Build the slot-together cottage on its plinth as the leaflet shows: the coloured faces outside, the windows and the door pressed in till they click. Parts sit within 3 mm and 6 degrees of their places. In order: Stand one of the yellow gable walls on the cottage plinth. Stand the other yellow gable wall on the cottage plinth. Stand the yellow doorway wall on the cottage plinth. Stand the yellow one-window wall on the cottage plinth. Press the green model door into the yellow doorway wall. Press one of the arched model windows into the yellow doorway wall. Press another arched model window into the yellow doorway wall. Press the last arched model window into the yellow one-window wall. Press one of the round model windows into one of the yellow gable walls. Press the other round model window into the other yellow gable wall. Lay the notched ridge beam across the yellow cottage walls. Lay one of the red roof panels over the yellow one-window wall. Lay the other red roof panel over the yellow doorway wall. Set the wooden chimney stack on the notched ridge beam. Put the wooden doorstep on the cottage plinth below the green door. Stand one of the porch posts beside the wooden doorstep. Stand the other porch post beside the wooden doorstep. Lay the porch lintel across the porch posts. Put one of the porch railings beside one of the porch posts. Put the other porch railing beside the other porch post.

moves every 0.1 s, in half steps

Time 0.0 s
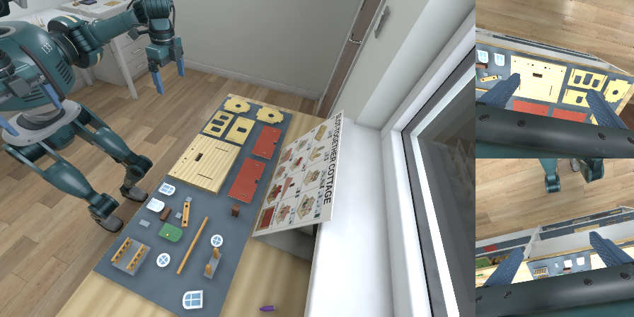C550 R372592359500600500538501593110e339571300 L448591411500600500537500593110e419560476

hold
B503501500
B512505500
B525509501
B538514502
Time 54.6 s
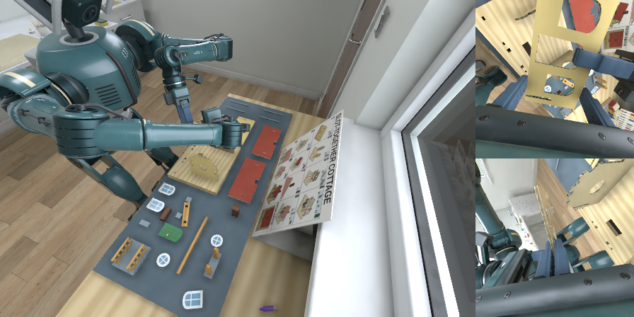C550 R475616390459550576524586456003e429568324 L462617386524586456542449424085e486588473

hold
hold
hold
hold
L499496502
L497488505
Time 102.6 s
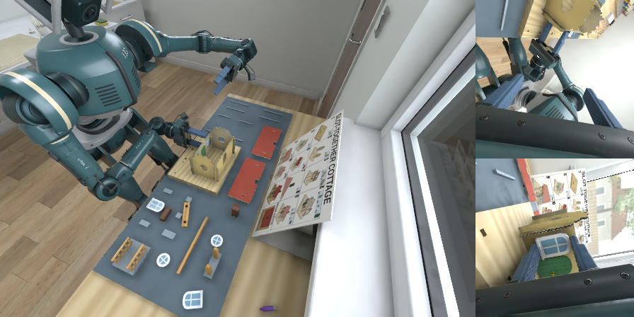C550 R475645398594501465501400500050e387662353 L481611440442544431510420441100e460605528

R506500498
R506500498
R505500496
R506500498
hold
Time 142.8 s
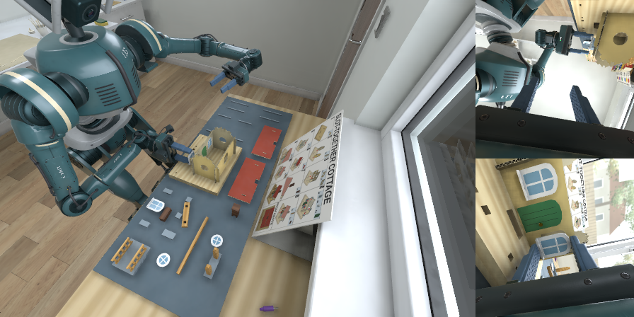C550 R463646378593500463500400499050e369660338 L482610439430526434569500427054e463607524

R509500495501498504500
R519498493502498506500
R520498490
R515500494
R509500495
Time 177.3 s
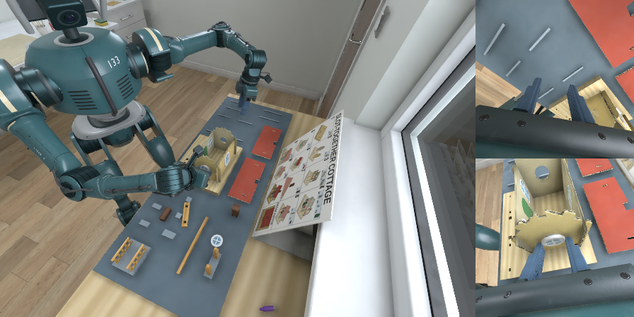C550 R476647362526571565593500463035e391631336 L508634435484599496522499402044e484586504

R502502508
R502502508
R502502508
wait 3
R500500500
hold
hold
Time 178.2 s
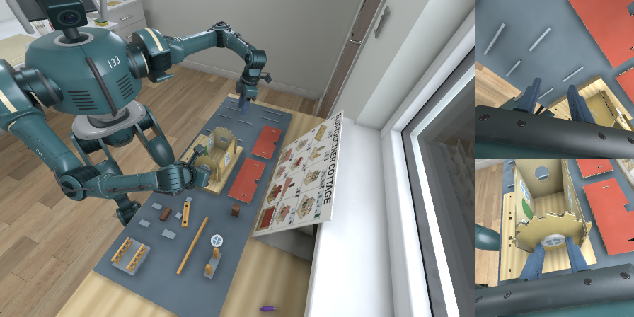C550 R476646363526571565593500463035e391631337 L508634435484599496522499402044e484586504

hold
R500500500500500500514
R500500500500500500506
hold
hold
R499500498
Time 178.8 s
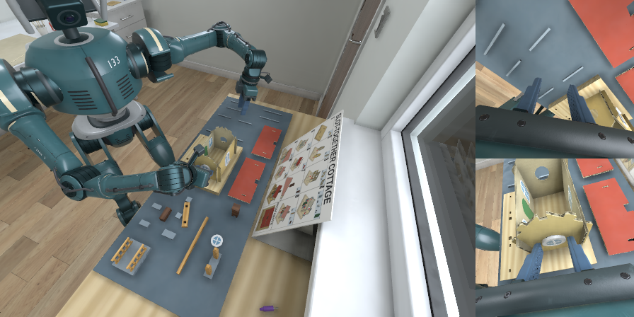C550 R476646363526571565593500463041e391631337 L508634435484599496522499402044e484586504

R497502490
R496502487500500500484
hold
hold
hold
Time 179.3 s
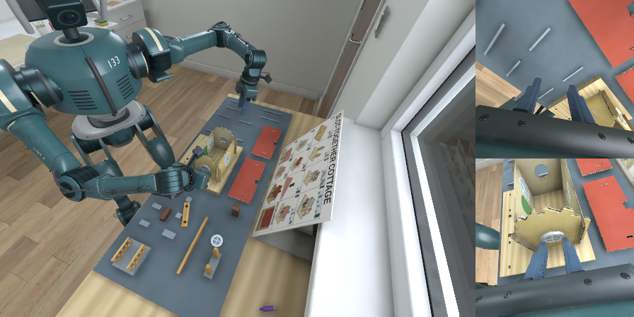C550 R476647361526571566593500463025e391631336 L508634435484599496522499402044e484586504

hold
R501500504
R502500508
R502500508
R502500508
R502502508
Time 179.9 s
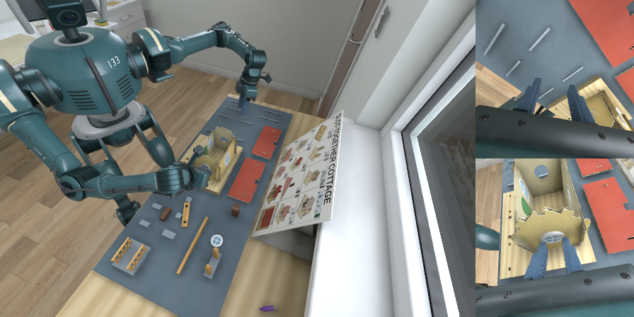C550 R476647362526571565593500463025e391631336 L508634435484599496522499402044e484586504

R502502508
hold
hold
hold
R499500498 L499496488498498501507
R495496489 L496492470499494502500
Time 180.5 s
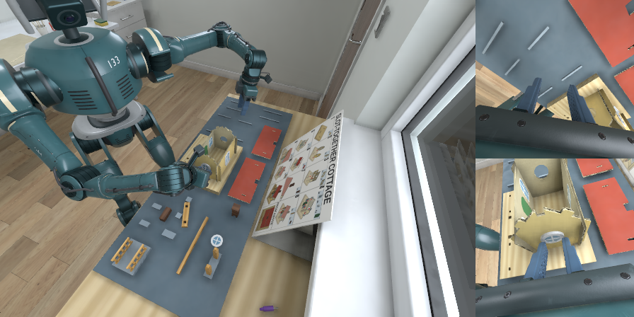C550 R476646362526571565593500463025e391631336 L508633433484599495523499403048e484586504

R489490470 L492484444499488504500
R484484453 L488476422500482506500
R481480433 L486470400498476507500
R477474419 L484468386496474509500
R475470407 L482468380496474509500
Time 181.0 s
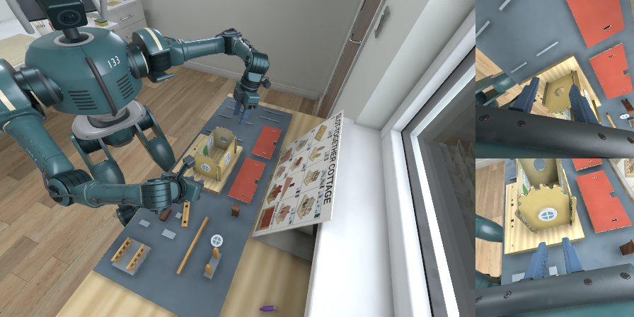C550 R471641346526571566593500463025e389627330 L505626409478597490541500409051e496587488

R476466403 L482470378496472509500
R476466401 L484480378494472508500e534496409
R476468403 L484490378494472508500e528496411
R478472415 L484504378494472508500e522502410
R482478430 L484516378493472506500e514506413
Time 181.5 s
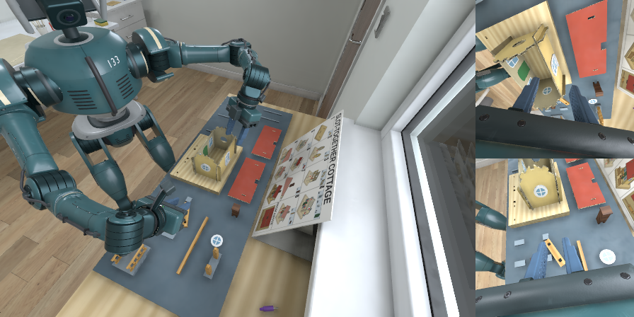C550 R465633322526571566593500463025e387615321 L500623377474595480562500422051e504587463

R488482449 L485522377491472507500
R493488467 L486526379491472507500
R496496485 L487536381491472507500
L487542381491472505500
L488548385491474505500
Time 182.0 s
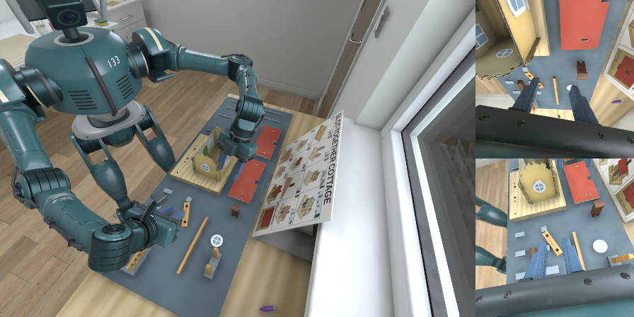C550 R463631316526571566593500463025e387610319 L496631345475591467580500440051e504591440

L489554389491474505500e483520418
L489558391490474503500
L490558393490476503500
L491554403492478502500
L493548419494480500500
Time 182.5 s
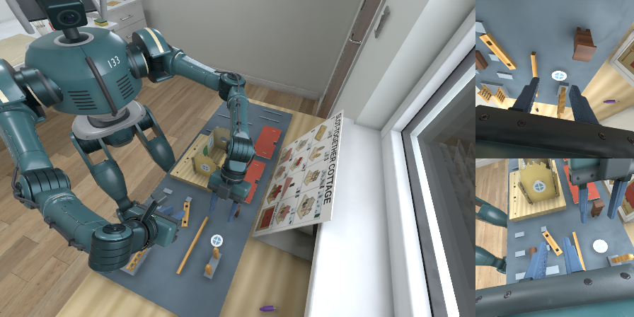C550 R464631316526571565593500463025e387610319 L492644320478588457590501456051e497598418

L495534441494486500500
L500524463496490499500
L500518479
L499518488
hold
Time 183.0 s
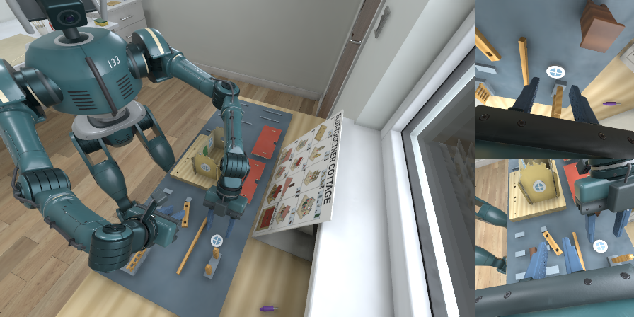C550 R464631316526571565593500463025e387610319 L491650310482587453593500463051e492601410

L502504499
hold
hold
L498514492498496501500
L493530483499492502500
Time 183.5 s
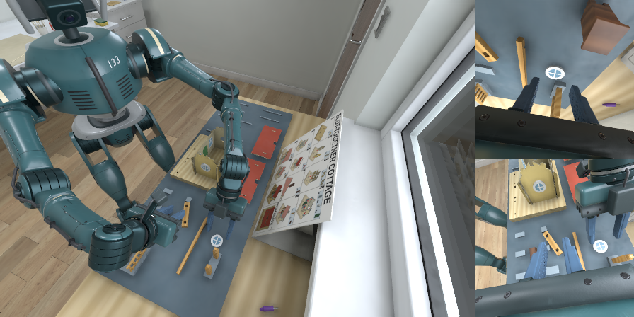C550 R464631316526571565593500463025e387610319 L491653309483586452594500465051e492602410

L490540480501492502500
L492538479500494500500
L496526485
L497514490500498500500
hold
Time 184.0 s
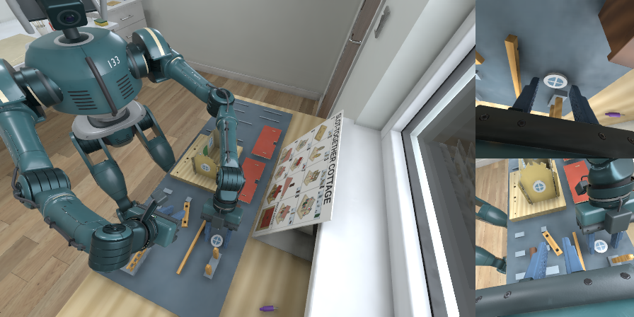C550 R464631316526571565593500463025e387610319 L490660305484586452595501469051e488605405

hold
hold
L500500500500500500481
hold
hold
hold
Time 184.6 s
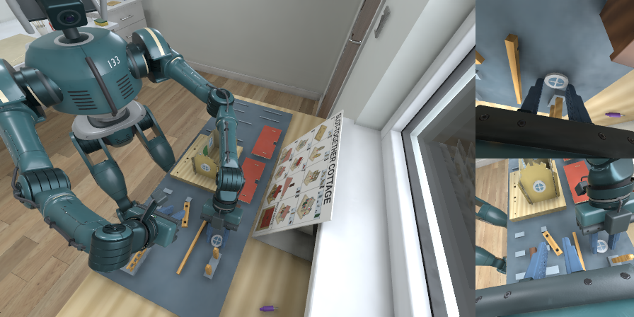C550 R464631316526571565593500463025e387610319 L489660305484586452595501469036e488605405

hold
hold
L500500500500500500495
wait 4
L500494500
L500486500
L502472499498500499500e509480504
L502458499
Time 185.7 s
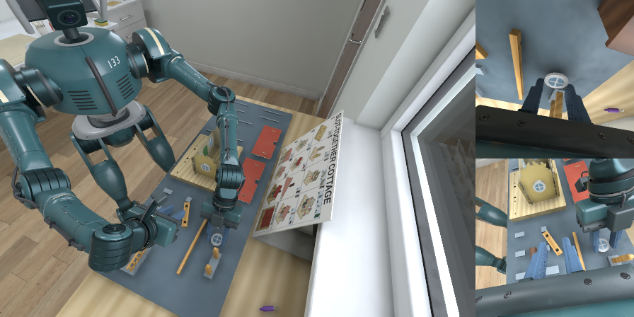C550 R464631316526571566593500463025e387610319 L490656305484586451595500469035e489604406

L505438494493500498500
L510424491486500494500
L523418487473500487500
L535422484463500481500
L555432488452498472500
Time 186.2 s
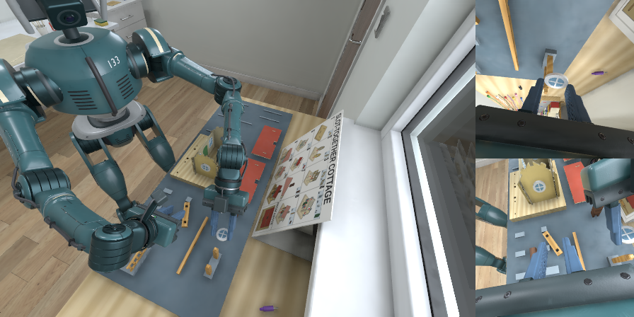C550 R464631316526571566593500463025e387610319 L495636302494575434594482471035e494598412

L570444497444496464500e535506571
L582450516442494456500
L584450532444492451500
L581446550450492448500e515556587
L577440563455490446500
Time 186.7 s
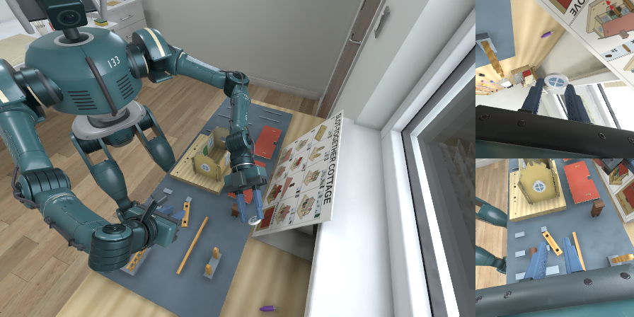C550 R464631316526571566593500463025e387610319 L517622309522531407577436497035e501604433

L575438578463488444500
L567436587467488443500
L556434594472488439500
L547436599478488438500
L534438603481490435500
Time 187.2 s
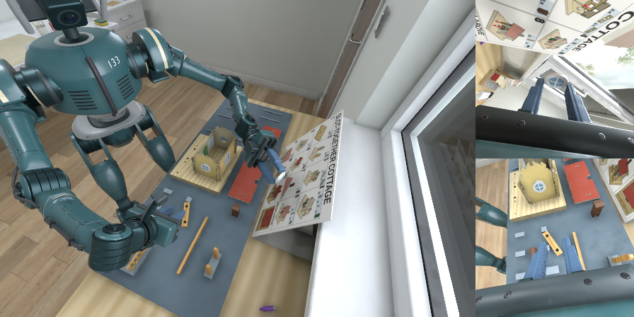C550 R464631316526571566593500463025e387610319 L531604334536490407533408522035e498620455

L520442605485492434500
L506452607492494429500
L491462605497496426500
L475476603501500423500
L464490598505502424500
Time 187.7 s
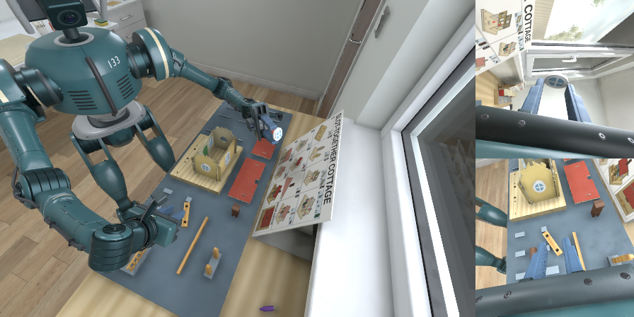C550 R464631316526571566593500463025e387610319 L529594358525468409475407526035e486634474

L454502592511506424500
L446510586516510425500
L442522581520514426500
L439534578525518428500
L438544574530520429500
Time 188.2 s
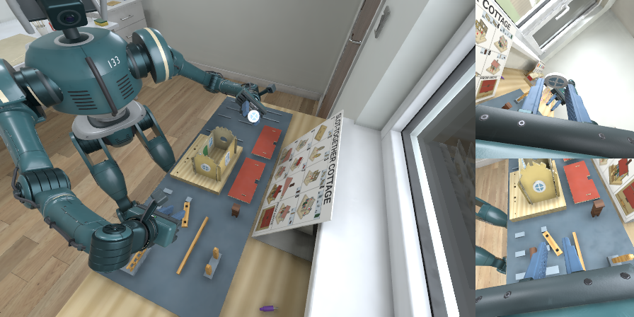C550 R464631316526571566593500463025e387610319 L512600382491481402419444518035e474636490

L440552573533522432500
L444562572537526435500
L450570573539526441500
L458580570539526447500
L466588564537524454500
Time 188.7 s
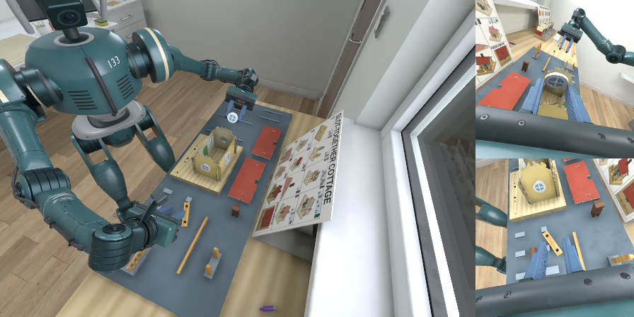C550 R464631316526571566593500463025e387610319 L499616398472521406405482525035e468628504

L476598555531520464500
L484604544523514472500
L489598532517510480500
L492584521515508487500
L495560512510506493500
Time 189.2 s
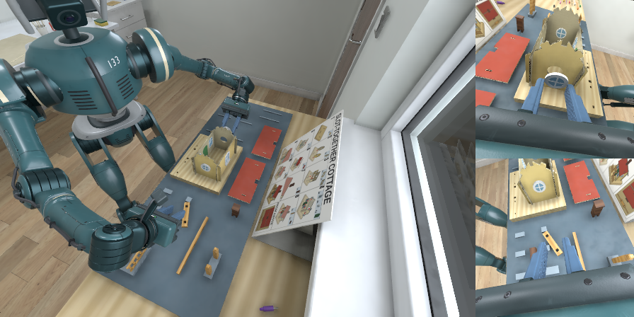C550 R464631316526571565593500463025e387610319 L494642409468548418407499536035e461628508

L497536505505502494500
L496516495
L494504487502500499500
L497500488
L499500496500500500500
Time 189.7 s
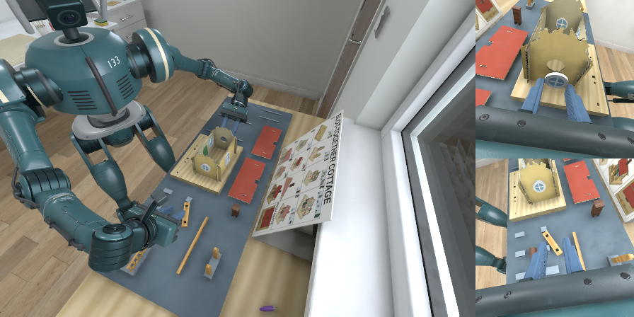C550 R464631316526571565593500463025e387610319 L494646407469550419407500536035e461628508

hold
hold
L501496487499500498500
L501492475
L499492475
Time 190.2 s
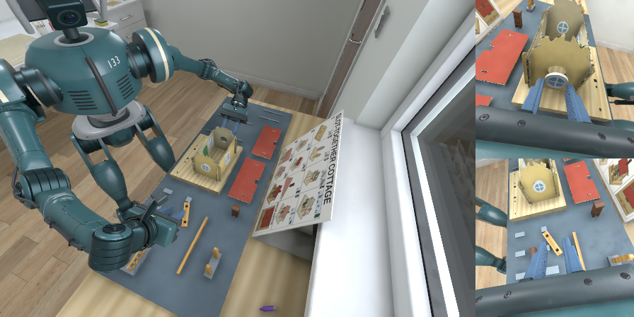C550 R464631316526571565593500463025e387610319 L494645404469550419407501536035e463628507

L497498484
L497500490
L498500492
L496500495
L498500494
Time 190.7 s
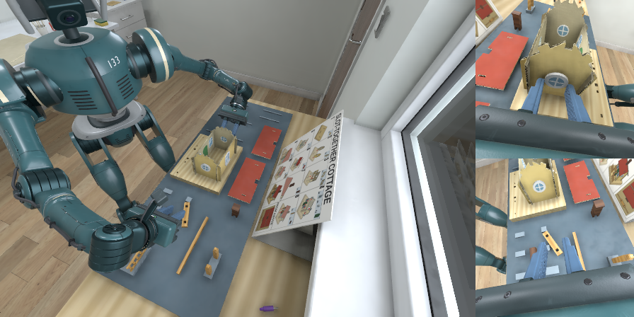C550 R464631316526571565593500463025e387610319 L493645402469550419407501536035e465628506

L498500494
L498500494
L496500495
hold
L499500496
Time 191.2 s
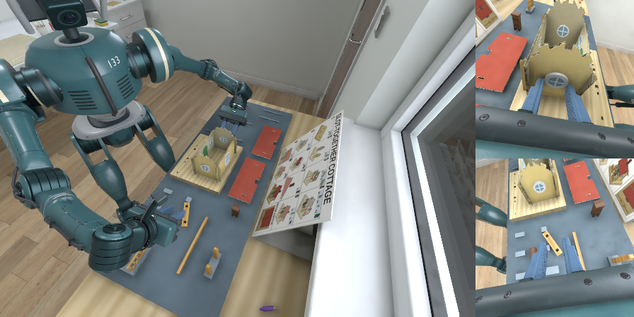C550 R464631316526571565593500463025e387610319 L492644401469550419407501536035e465628506

hold
L499500498
hold
L500500500500500500514
L500500500500500500507
hold
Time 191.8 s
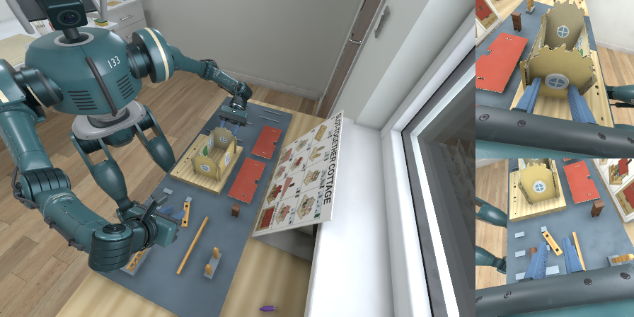C550 R464631316526571565593500463025e387610319 L492644400469550419407501536048e466628505

hold
R499498498
R490490493500502500500
R477480486500504500500
R459464474500510500500e451502466 L502498508
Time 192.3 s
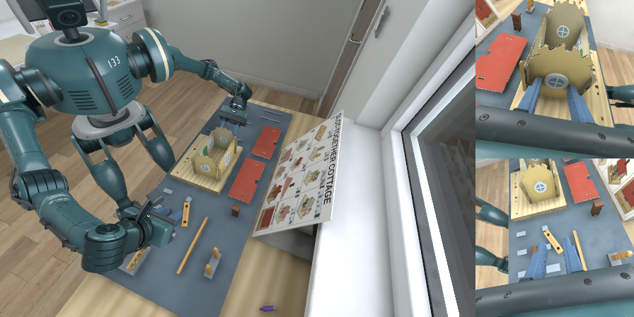C550 R461629315527571565592500462025e385610318 L492644400469550419407501536043e466628505

R449454467500512500500e437490454 L504496513
R462466476500508500500 L503498510e484530488
R485486492 Le475562465
Le471576450
L499498498e473572441
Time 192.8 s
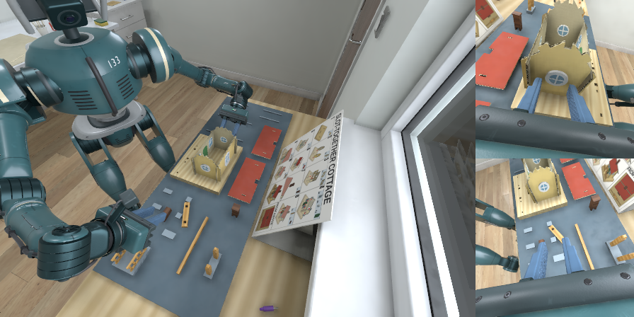C550 R454623310531571563590500456025e377609311 L493644402470550419407501536043e461638500

Le473568435
Le475564428
Le478558423
L499500498499502498500e480552416
L499500498499502498483e481544414
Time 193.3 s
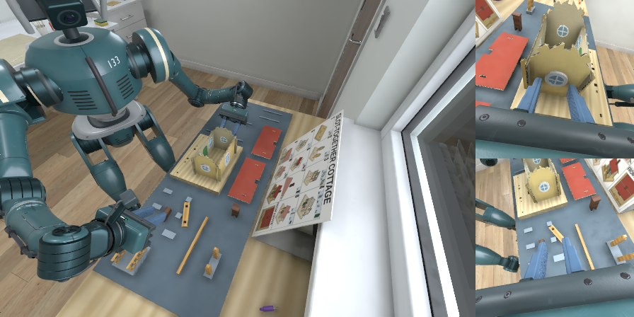C550 R454623310531571563590500456025e377609311 L493644402470550419407501536043e454654481

R479480485500506500500e472492481 L504490505506500498500e500522448
R446450465499514498500e432476459 L507476517513498496500e524494495
R424432453499518498500e411462451 L508456521523494493500
R427434455500516500500e421464464 L508438514533490491500
R444450464501512502500e444476481 L508426498544482487500
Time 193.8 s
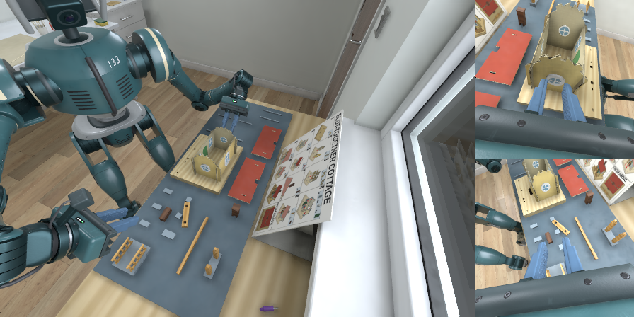C550 R441611302538571559585499447025e361603303 L495636406475563426405500532026e462652477

R462464478502508499500e465482487 L505420482551472488500
R478480488502506499500e479488492 L501430468550464492500
R490492495500502500500e491494496 L499450461544456496500
R499500498e499496498 L497468455539450497500
L494482452534448501500e567424437
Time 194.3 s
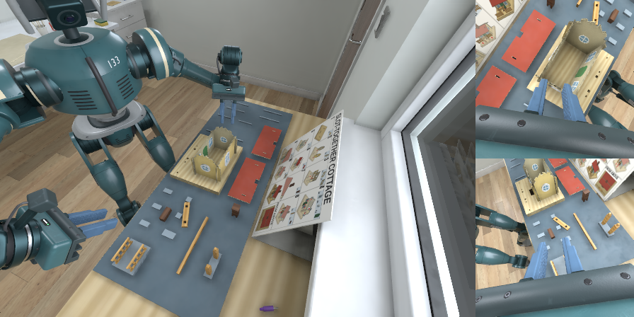C550 R436606299540571558582500443025e356600302 L495620397500589455400500498026e491628471

L491492446528446504500e556422434
L489498441524440505500e548420434
L487502435523434506500e540418424
L485502427519430509500e529424414
L482504422516426512500e517434406
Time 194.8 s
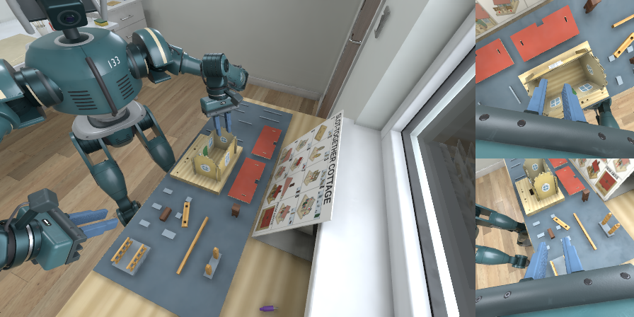C550 R436606299540571558582500443025e356600302 L492619381513597481417500445026e503608452

L481504418512424511500e506446405
L478504417507424510500e496460406
L478506417505424509500e486474406
L478508415503424510500e478486410
L478518415500424508500e474488416
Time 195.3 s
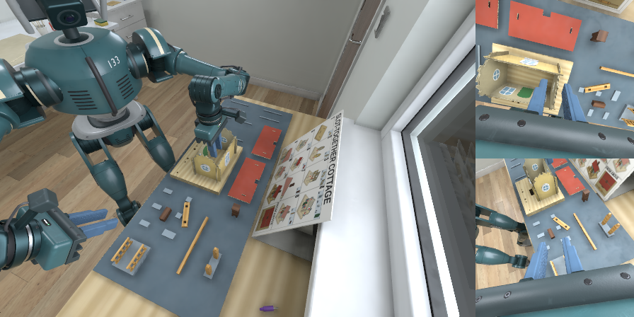C550 R436606299540571558582500443025e356600302 L487621360509600497471500404026e501598427

L478530415500424508500e476474430
L479540414500424506500e476458438
L479548414497422505500e475452443
L479556412497422503500e466474439
L481558412496422501500
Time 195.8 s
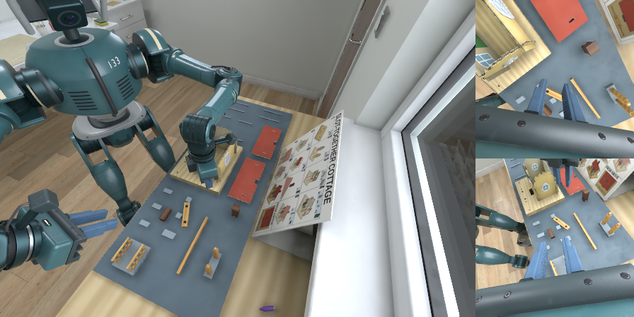C550 R436606299540571558582500443025e356601302 L482631338503600502540500408026e493589409

L479556412494424502500
L479558412494424502500
L479552421496430501500
L482544430498440499500
L485532448498454499500
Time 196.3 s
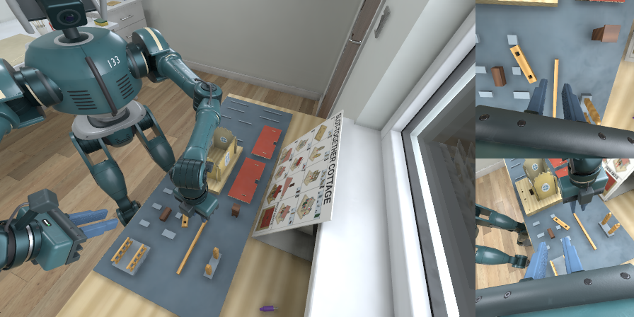C550 R436606299540571558582500443025e356600302 L477644317501600501587500451026e477593391

L489524463498470501500
L494514481498484501500
L495506491498494501500
L498502499
hold
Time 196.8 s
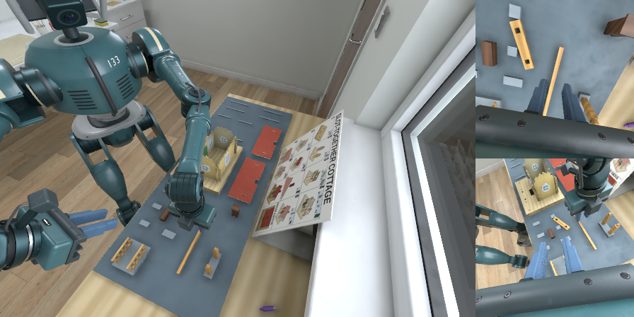C550 R436606299540571558582500443025e356600302 L476648312501600500594499465026e471594386

hold
L499510498
L499526498498502501500
L499544496496502501500
L499554496496502501500
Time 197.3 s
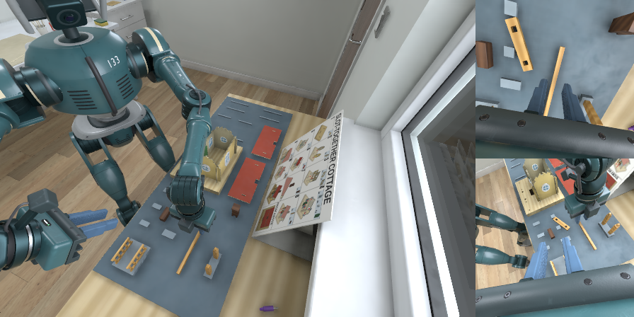C550 R436606299540571558582500443025e356600302 L475651311500600499593499464026e471597387

L499550496496500501500
L498538499
L500524500
L500514500
hold
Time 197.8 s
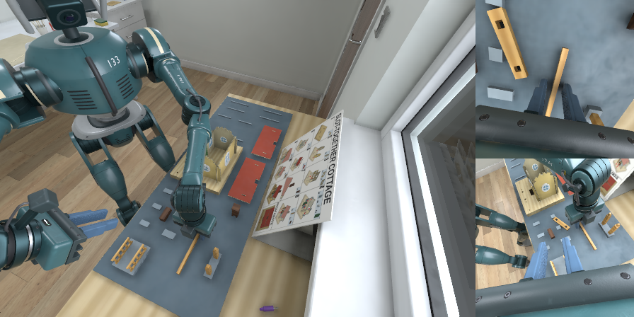C550 R436606299540571558582500443025e356600302 L475662311500600497593499464026e470601387

hold
L500500500499502498474
hold
L500500500500500500500
hold
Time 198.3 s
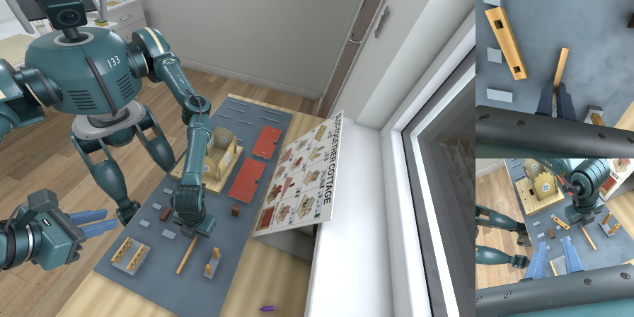C550 R436606299540571558582500443025e356600302 L475662311501600497593498463008e470601387

hold
hold
hold
Le502492499
Le503480497
L502500499e503474497
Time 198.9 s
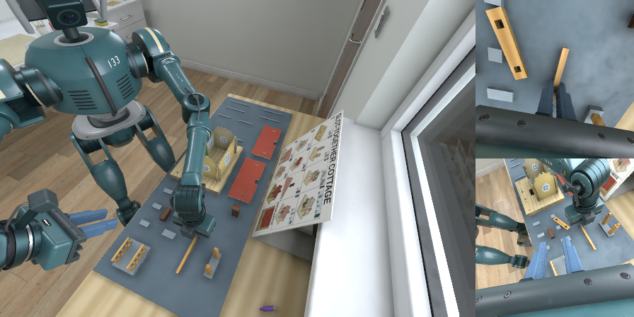C550 R436606299540571558582500443025e356600302 L475662311500600497593499463007e470599387

Le501476498
Le499476498
L500498500
L500492500e502484499
L500486500e502482501
